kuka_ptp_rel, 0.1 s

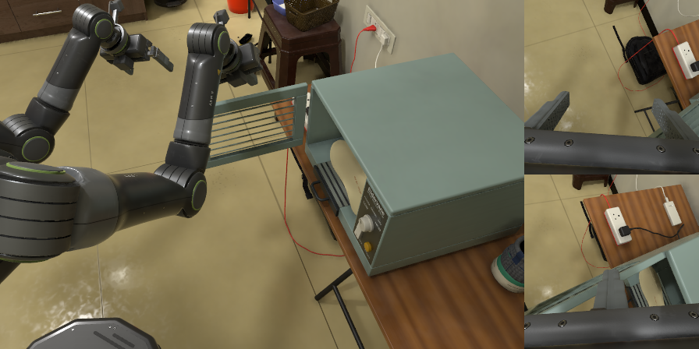R joints 44 3 91 -6 -98 -25, 692 -197 301, 60 -11 -80, 39 -82 41, 0. L joints 41 -9 91 -5 -98 29, 658 86 261, 52 -10 -85, 23 -94 25, 110. Torso joints 704. Camera -45 -621 951, 57 31 -76, 47 -88 -1

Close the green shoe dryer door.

R: PTP_REL {A1 0.06, A2 -0.24, A3 -2.74, A4 3.08, A5 1.30, A6 2.16}
